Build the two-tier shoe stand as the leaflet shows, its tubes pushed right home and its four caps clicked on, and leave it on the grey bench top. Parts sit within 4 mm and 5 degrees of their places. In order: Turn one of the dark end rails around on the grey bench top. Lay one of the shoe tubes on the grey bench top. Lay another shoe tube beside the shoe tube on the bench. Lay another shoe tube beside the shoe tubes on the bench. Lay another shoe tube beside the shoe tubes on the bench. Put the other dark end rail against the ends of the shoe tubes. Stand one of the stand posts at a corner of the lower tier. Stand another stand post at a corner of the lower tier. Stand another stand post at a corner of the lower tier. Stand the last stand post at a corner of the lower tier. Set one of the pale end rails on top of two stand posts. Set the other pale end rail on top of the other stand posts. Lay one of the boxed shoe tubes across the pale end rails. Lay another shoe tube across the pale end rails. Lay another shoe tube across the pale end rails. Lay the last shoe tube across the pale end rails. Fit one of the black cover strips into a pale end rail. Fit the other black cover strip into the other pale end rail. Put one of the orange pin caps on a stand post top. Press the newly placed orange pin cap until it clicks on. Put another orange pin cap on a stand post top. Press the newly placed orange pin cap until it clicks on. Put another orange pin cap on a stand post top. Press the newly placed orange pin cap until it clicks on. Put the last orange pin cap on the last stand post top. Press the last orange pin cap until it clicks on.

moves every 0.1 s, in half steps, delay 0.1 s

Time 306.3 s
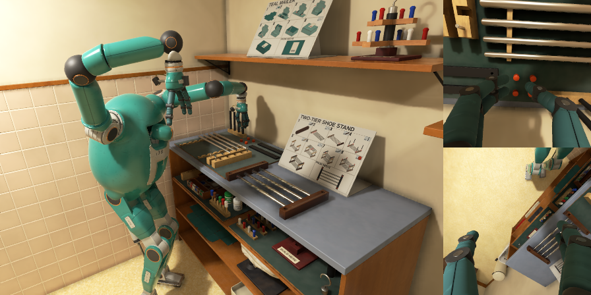C521 R455559482500600500528500596126t500425646i512574647m488574647e382518477 L521628675499600500448500585025t500522645i512479647m488480647e483559611

hold
hold
hold
hold
hold
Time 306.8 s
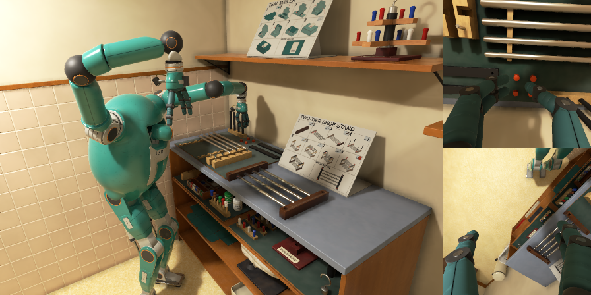C521 R455559481500600500528500596126t500425646i512574647m488574647e382518477 L522628674499600500448500585025t500522645i512479647m488480647e483559611

hold
L500490522
L502478546
L502468572
L503462587500498500500
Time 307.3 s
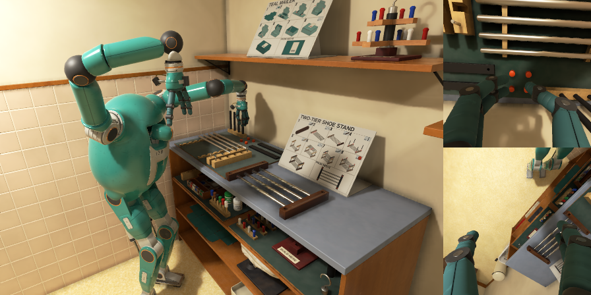C521 R455559481500600500528500596126t500425646i512574647m488574647e382518477 L522625681499600500448500585025t500522645i512479647m488480647e484558615

L502458595
L502458595
L502458595
L502458589500498500500
L502468572
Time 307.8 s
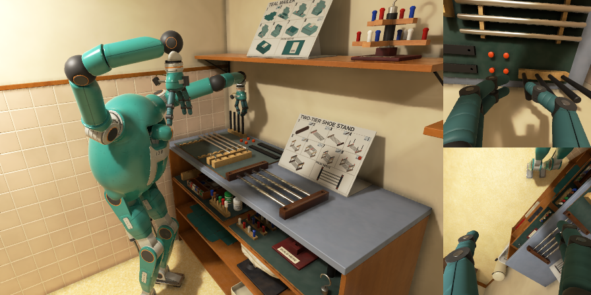C521 R455559481500600500528500596126t500425646i512574647m488574647e382518477 L522613706499600500447500585025t500522645i512479647m488480647e486555638

L502478550
L501488524
L500496506
hold
hold
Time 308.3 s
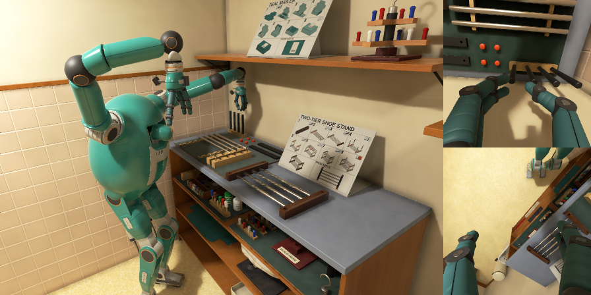C521 R455559481500600500528500596126t500425646i512574647m488574647e382518477 L522609715499600500446500584025t500522645i512479647m488480647e485554651

L514512497
L524524492
L519538495
L509544499t500496500i500504500m500505500
L502546501i500505500
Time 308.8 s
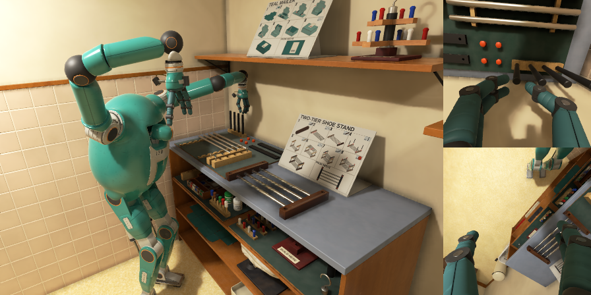C521 R455559481500600500528500596126t500425646i512574647m488574647e382518477 L526615714499600500446500584025t500522645i512479647m488480647e486557651

L498540499t500496500i500505500m500506500
L500524500t500496500i500505500m500506500
L500508500t500496500i500505500m500506500
L500500500t500496500i500505500m500506500
Lt500496500i500505500m500506500
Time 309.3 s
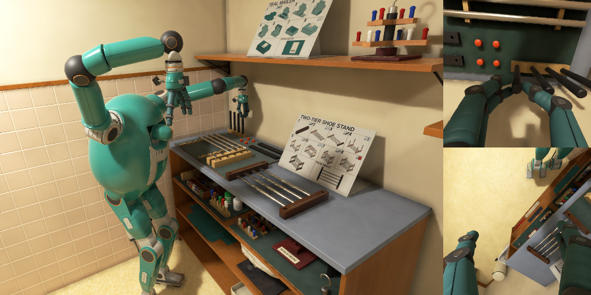C521 R455559481500600500528500596126t500425646i512574647m488574647e382518477 L526622714499600500446500584011t500515645i512487647m488488647e487561651

Lt500498500i500505500m500506500
Li500501499m500502499
L500498500t500495498i500504498m500503498
L500484500t500491496i500506497m500505497
L500470500t500489495i500508496m500507496
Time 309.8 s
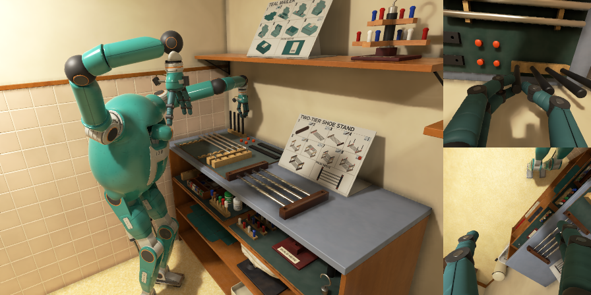C521 R455559481500600500528500596126t500425646i512574647m488574647e382518477 L526622714499600500446500584007t500514645i512489647m488492647e487561651

L500464500m500507497
L501468496t500490496i500509497
L503476480500506500500
L508486458500512500500
L514492430500518500500e502482441
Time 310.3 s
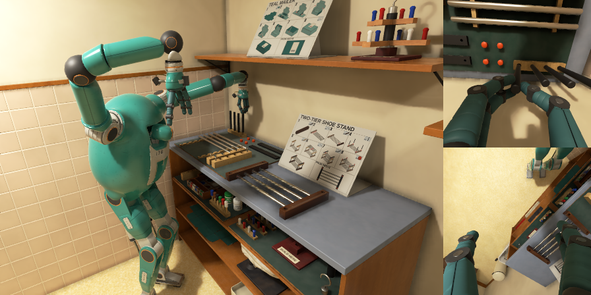C521 R455559481500600500528500596126t500425646i512574647m488574647e382518477 L527614711499600500449500586004t500512645i512489647m488493646e486557650

L517494412500522500500
L519496407500522500500
L517500412500522500500
L514502430500518500500
L511500450497512501500
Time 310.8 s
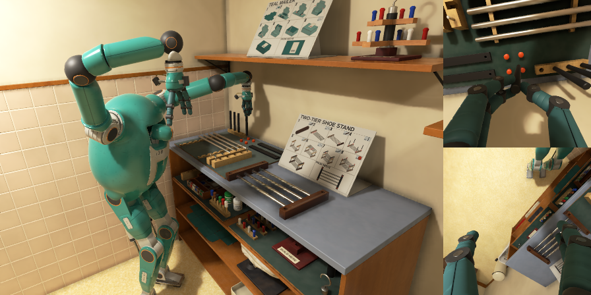C521 R455559481500600500528500596126t500425646i512574647m488574647e382518477 L531613689500600500466500594004t500512645i512489647m488493646e486554631

L506500474497506501500
L501500492
hold
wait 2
B502498497
B505493492
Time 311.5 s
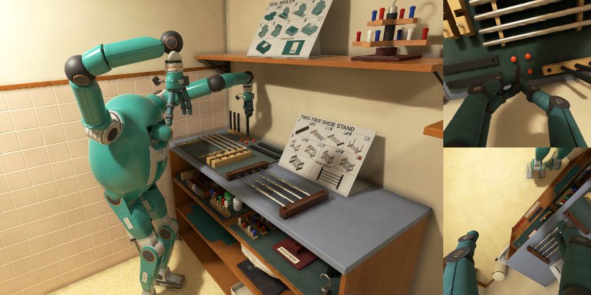C521 R455559481500600500528500596126t500425646i512574647m488574647e382518477 L532613684499600499470501595004t500512645i512489647m488493646e485554626

B508488487
B511484482
B513480476
B516476471
B518472467
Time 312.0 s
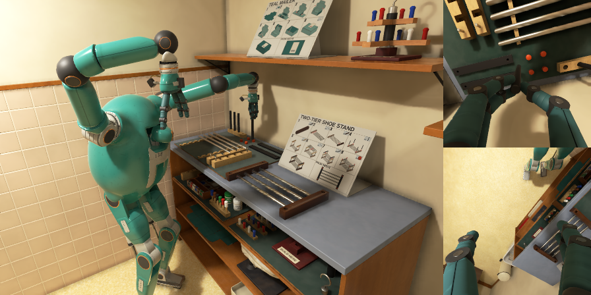C521 R451559470500600500533500594126t500425646i512574647m488574647e379518470 L540613668499600499475501597004t500512645i512489647m488493646e489554613

Li500510496m500506498 B521468464
B522466461
B523464458
B524462456
L498498500500500498500 B525461455
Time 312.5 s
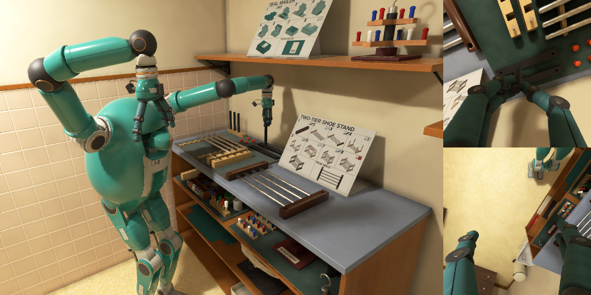C521 R440559441500600500546500589126t500425646i512574647m488574647e368518451 L555613625499600499489501599004t500512645i512489647m488493646e497554578

B525461455
B525461455
L500500502 B524462456
B523464458
B522466460
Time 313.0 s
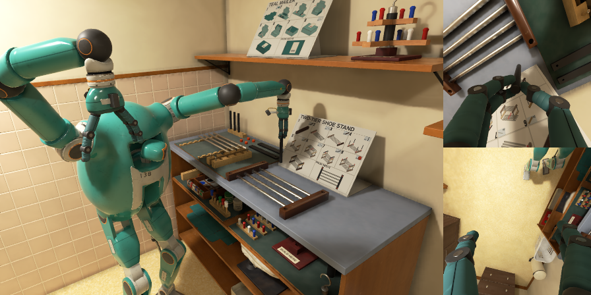C521 R421559409500600500560500580126t500425646i512574647m488574647e352518431 L565613571499600500505500600004t500512645i512489647m488493646e500553534

B521468463
B519471467
B517475471
B514479475
B511483480
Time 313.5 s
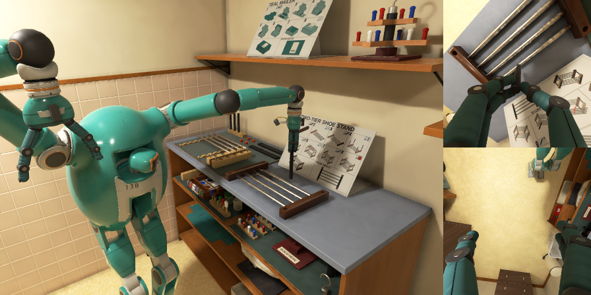C521 R402559386500600500570500571126t500425646i512574647m488574647e336518417 L566613528499600500519500598004t500512645i512489647m488493646e497554500

B508488485
B505493491
hold
hold
hold
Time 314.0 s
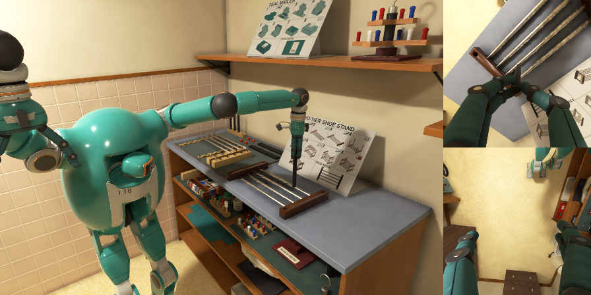C521 R395559379500600500574500568126t500425646i512574647m488574647e331518413 L565613512499600500523500597004t500512645i512489647m488493646e495553488

hold
hold
L492498477
L484498454
L473496428
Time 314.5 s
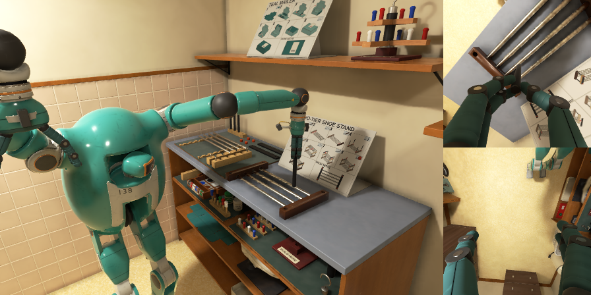C521 R395559379500600500574500568126t500425646i512574647m488574647e331518413 L565613512499600500523500597004t500512645i512489647m488493646e495553487

L466494412500502500500
L465494407
L468496410
L473496430500500502500
L481496450
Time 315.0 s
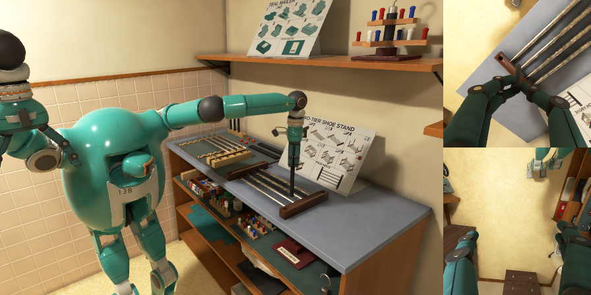C521 R395559379500600500574500568126t500425646i512574647m488574647e331518413 L557612489500600500524500597004t500512645i512489647m488493646e483554476

L491498473
hold
L500500500
Li500511495m500505498
hold
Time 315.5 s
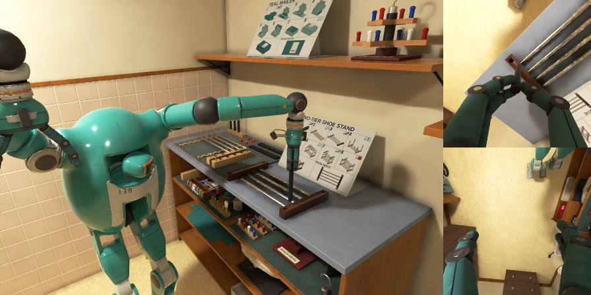C521 R395559379500600500574500568126t500425646i512574647m488574647e331518413 L554612482499600500524500597004t500512645i512489647m488493646e481554474

hold
hold
L500500502
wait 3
L492502487
L481504475
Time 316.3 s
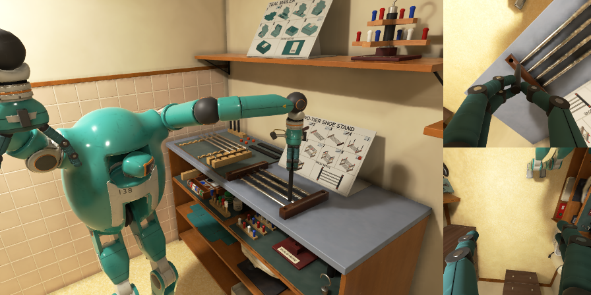C521 R395559379500600500574500568126t500425646i512574647m488574647e331518413 L554612483499600500524501597004t500512645i512489646m488493646e481554474

L476506470
L479506473
L487510484
L495514495
L500518500
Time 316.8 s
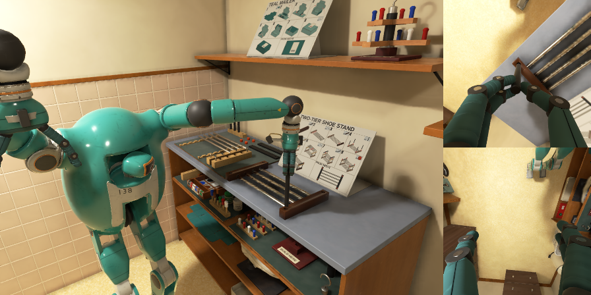C521 R395559379500600500574500568126t500425646i512574647m488574647e331518413 L550614476499600500524500597004t500512645i512489646m488493646e476555470

L500516502
L499516504498500498500
L499514504
L501508504
Le501492504
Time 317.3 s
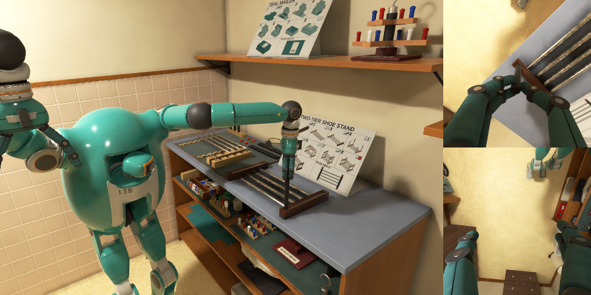C521 R395559379500600500574500568126t500425646i512574647m488574647e331518413 L550618477500600499524501597004t500513645i512489646m488493646e475557470

L500500502498500500500
hold
hold
L500506502
L499512504498500500500
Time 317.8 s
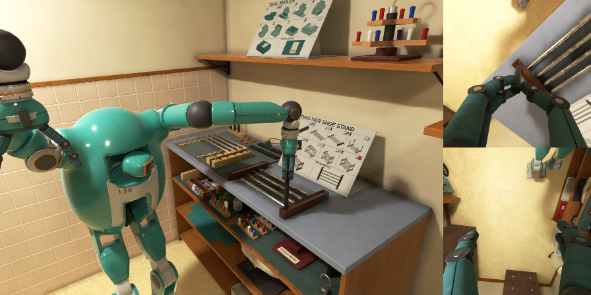C521 R395559379500600500574500568126t500425646i512574647m488574647e331518413 L550618477499600498524502597004t500513645i512490646m488493646e476556470

L499514504496500501500
L499512504496500501500t500493498i500508497m500504499
Lt500498499i500503499m500501500
Lt500501500i500499500m500499500
L500500500t500502500i500498500m500498500
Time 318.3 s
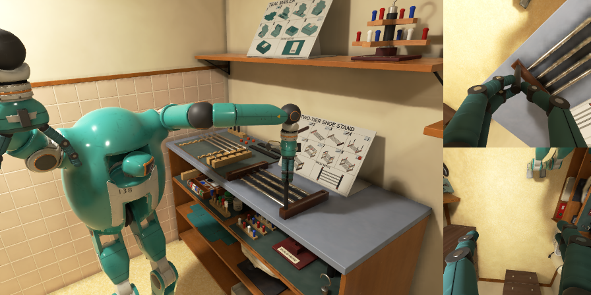C521 R395559379500600500574500568126t500425646i512574647m488574647e331518413 L549621478499600496524505597006t500513645i512489647m488492647e476557470

Lt500503500i500497500m500496500
Lt500504500i500496500m500495500
Lt500508500i500491500m500487500
Lt500506500i500493500m500489500
Lt500503500m500493500
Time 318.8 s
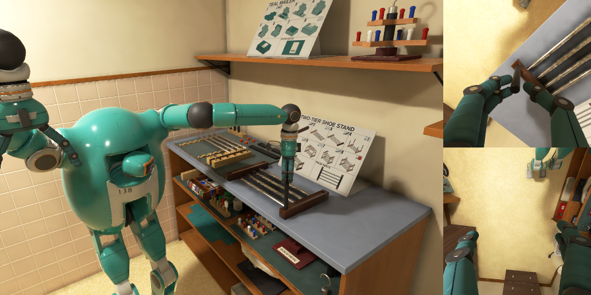C521 R395559379500600500574500568126t500425646i512574647m488574647e331518413 L549621478499600496524505597020t500520645i512482647m488484647e476557470

Lt500501500
L500496500
L500478500
L500458500
L500450500
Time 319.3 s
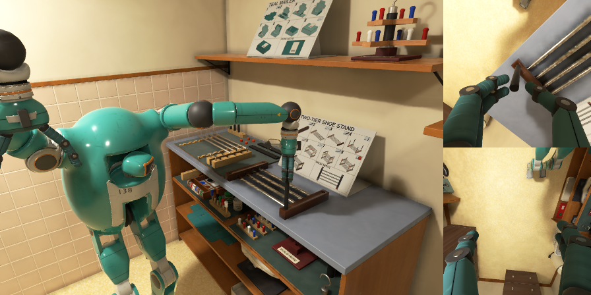C521 R395559379500600500574500568126t500425646i512574647m488574647e331518413 L549618478499600496524505597026t500522645i512479647m488479647e476556471

L500456500
L500474500
hold
hold
hold
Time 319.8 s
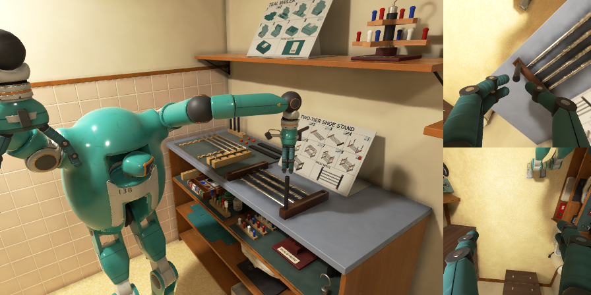C521 R395559379500600500574500568126t500425646i512574647m488574647e331518413 L549610478499600496524504597026t500522645i512479647m488479647e476552472

hold
hold
hold
hold
B499502502
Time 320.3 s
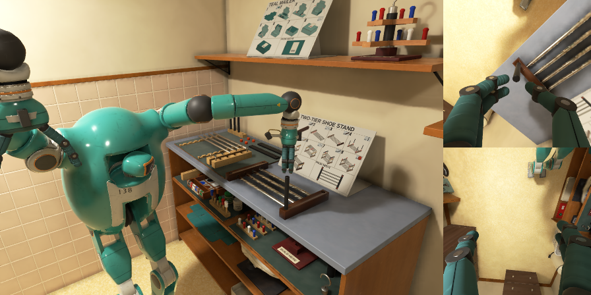C521 R395559379500600500574500568126t500425646i512574647m488574647e331518413 L549610478499600496524505597026t500522645i512479647m488479647e476552472

B497505506
B494510512
B491514518
B487519524
B484523529
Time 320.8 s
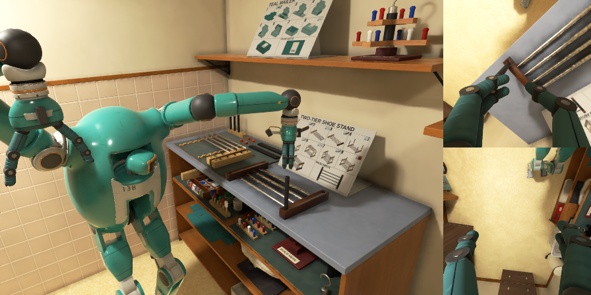C521 R401559385500600500571500571126t500425646i512574647m488574647e335518416 L552610490499600496520504598026t500522645i512479647m488479647e478552479

B482527534
B481530538
B479532542
B477534544
B475536546
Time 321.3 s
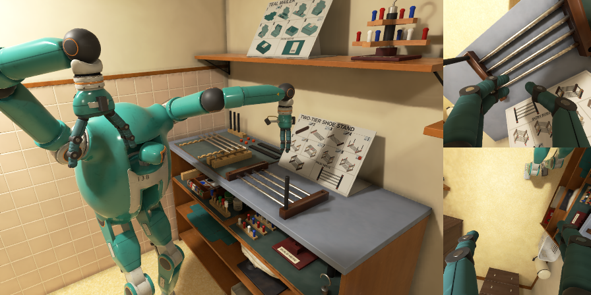C521 R422559407500600500560500580126t500425646i512574647m488574647e351518427 L557611532500600496506504600026t500522645i512479647m488479647e484552508

B475537547
B475537548
B475536547
B476535545
B478533543
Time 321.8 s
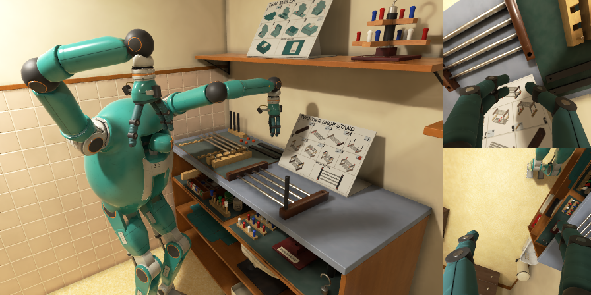C521 R443559438500600500545500589126t500425646i512574647m488574647e370518446 L554611585501600495489505599026t500522645i512479647m488479647e487552549

B479531540
B481528537
B483525532
B486521527
B489517522
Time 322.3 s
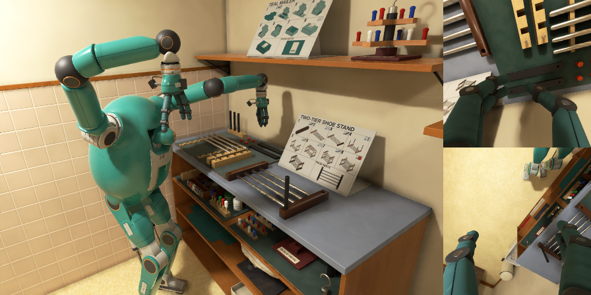C521 R456559465500600500533500595126t500425646i512574647m488574647e382518463 L545610626501600495475505597026t500522645i512479647m488479647e484552582

B492513517
B495508510
hold
hold
hold
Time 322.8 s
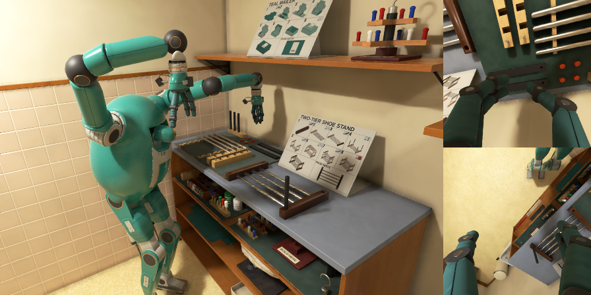C521 R459559474500600500528500596126t500425646i512574647m488574647e386518470 L541610638502600495471505596026t500522645i512479647m488479647e481552594

hold
hold
hold
hold
hold
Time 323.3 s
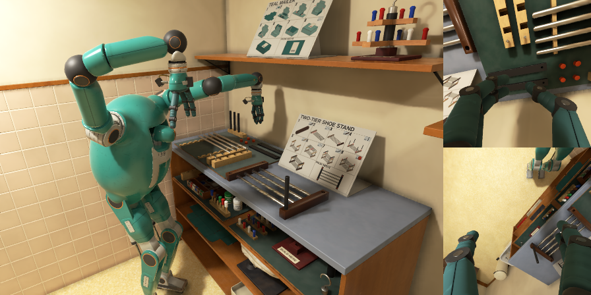C521 R459559473500600500529500596126t500425646i512574647m488574647e386518470 L541610638501600496471505596026t500522645i512479647m488479647e481552594

L493500523500498500500
L487500551500496500500
L482500576502492501500
L478498592502492501500
L474498601502492501500
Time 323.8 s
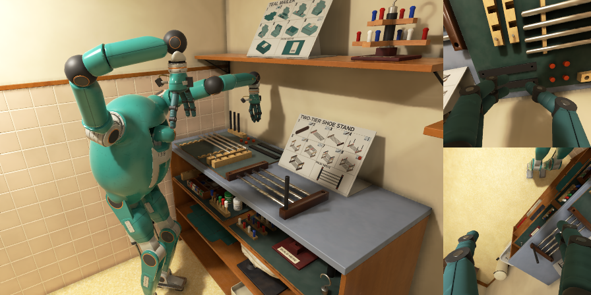C521 R459559473500600500529500596126t500425646i512574647m488574647e386518470 L538610649501600497467504594026t500522645i512479647m488479647e483552598

L473498605501490503500
L473500605501490503500
L474498603502490501500
L474498603502492501500
L474500603502492501500e511496579
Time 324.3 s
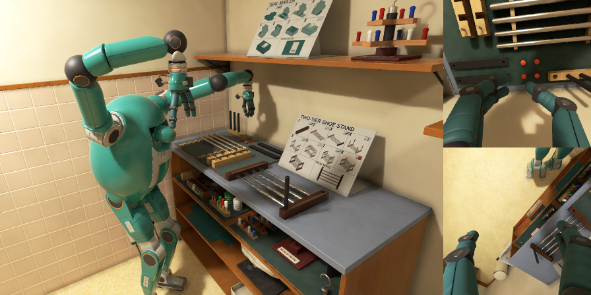C521 R459559473500600500529500596126t500425646i512574647m488574647e386518470 L531610677500600497459502591026t500522645i512479647m488479647e488551615

L473500605502490501500e505496581
L475500606502490501500
L475498606502490501500
L474498603502490501500
L474498601502492501500
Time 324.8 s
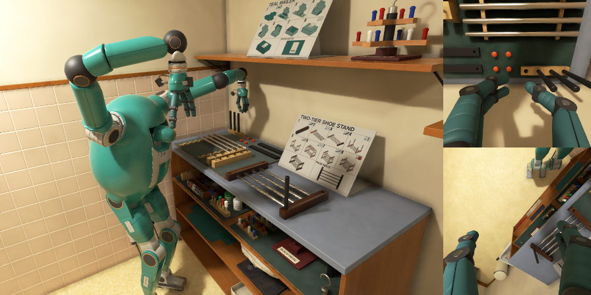C521 R459559473500600500529500596126t500425646i512574647m488574647e386518470 L524609706499600498451501587026t500522645i512479647m488479647e490552638

L476498596503492499500
L480500576503492499500
L486500553
L494500526
L499500508
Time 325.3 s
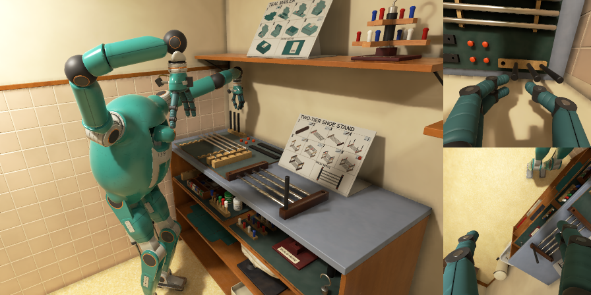C521 R459559473500600500529500596126t500425646i512574647m488574647e386518470 L518609726499600500447500585026t500522645i512479647m488479647e486554658

hold
hold
L500500500500498500500
hold
L501510496
L504526491
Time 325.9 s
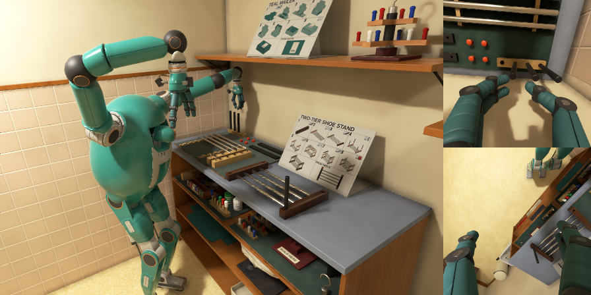C521 R459559473500600500529500596126t500425646i512574647m488574647e386518470 L518609726499600500446500584026t500522645i512479647m488479647e485555660

L506538489
L505542493
L501540496t500495500i500506500m500505500
L501538498
L500528500m500505500
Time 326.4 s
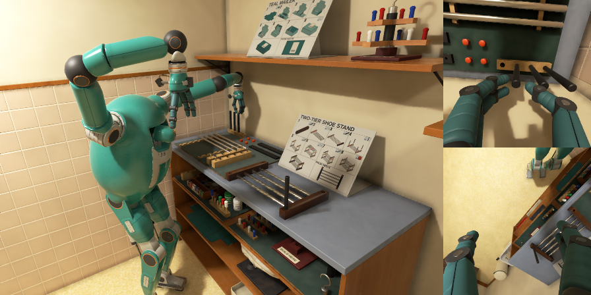C521 R459559473500600500529500596126t500425646i512574647m488574647e386518470 L519618725499600500446500584024t500521645i512480647m488480647e487559657

Lt500495500i500506500m500505500
Lt500495500i500506500m500505500
Lt500495500i500506500m500505500
Lt500495500i500506500m500506500
Lt500501500i500501499m500506500
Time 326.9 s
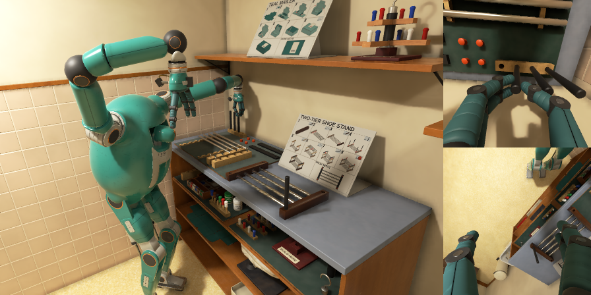C521 R459559473500600500529500596126t500425646i512574647m488574647e386518470 L519622725499600500446500584009t500514646i512488647m488488647e488561657

Lt500498499i500503498m500501499
Lt500494497i500506497m500503498
Lt500489495i500508497m500505497
L501502498t500491497i500507498m500505498
hold
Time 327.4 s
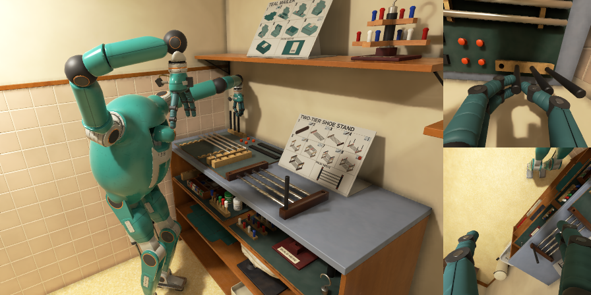C521 R459559473500600500529500596126t500425646i512574647m488574647e386518470 L519622725499600500446500584006t500513645i512490647m488490647e488561657

Lt500492497m500505498
hold
Li500508497
L500498500t500492497m500506498
L500484500t500491497
L500470500
L500464500t500491496
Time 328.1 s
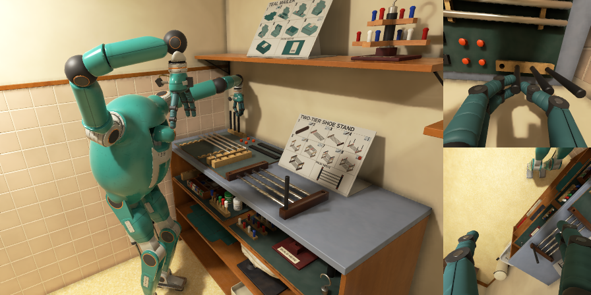C521 R459559473500600500529500596126t500425646i512574647m488574647e386518470 L519621724499600500446500584005t500512645i512490647m488490646e488560657

L499468497500502500500m500506497
L496476483500506500500t500491496i500509497
L492482465500512500500
L489480444500518500500
L485476432500522500500
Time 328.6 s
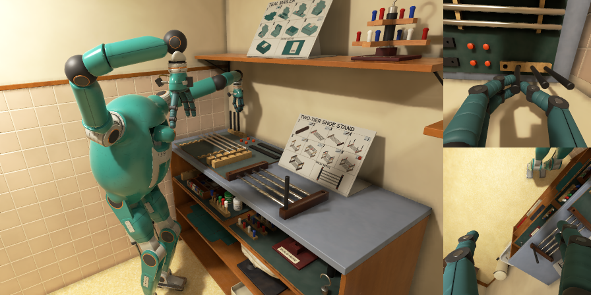C521 R459559473500600500529500596126t500425646i512574647m488574647e386518470 L518613721499600500450500586005t500512645i512490647m488491646e488555652

L483476427500524500500e501462419
L481478431500522500500
L486482446500518500500
L491488462500514500500
L496494481
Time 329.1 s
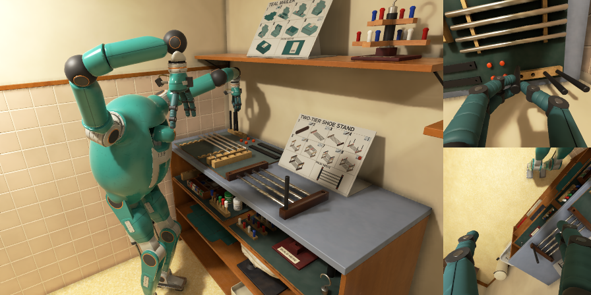C521 R459559473500600500529500596126t500425646i512574647m488574647e386518470 L514607703500600500468500595005t500512645i512490647m488491646e488547633

hold
L500500500
hold
hold
B502498498
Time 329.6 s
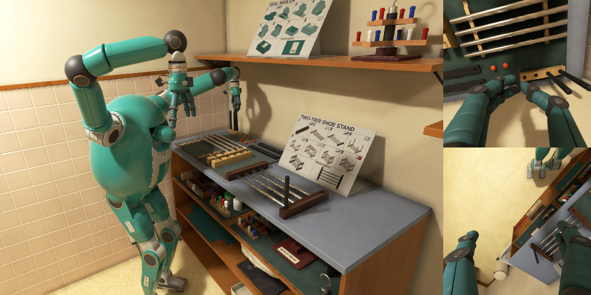C521 R459559473500600500529500596126t500425646i512574647m488574647e386518470 L514607701500600500471500596005t500512645i512490647m488491646e488546630

B505494495
B510490491
B514486487
B517482483
B520478479
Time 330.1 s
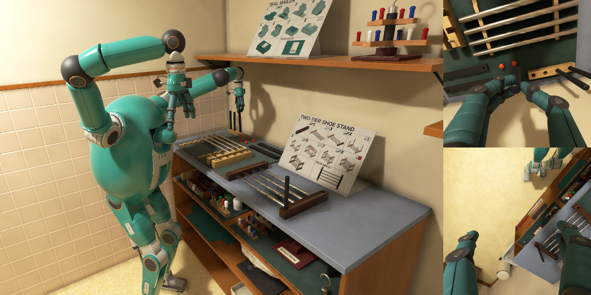C521 R459559465500600500532500595126t500425646i512574647m488574647e386518465 L521607691500600500474500596005t500512645i512490647m488491646e492546623

B523475476
B526472474
B529469471
B531466468
B533464466
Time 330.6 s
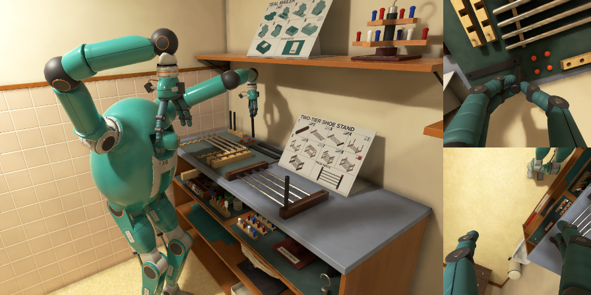C521 R456559441500600500541500591126t500425646i512574647m488574647e384518448 L539607659500600500483500599005t500512645i512490647m488491646e503546596

B534463465
B535462464
B536460463
B537460463
B537460463
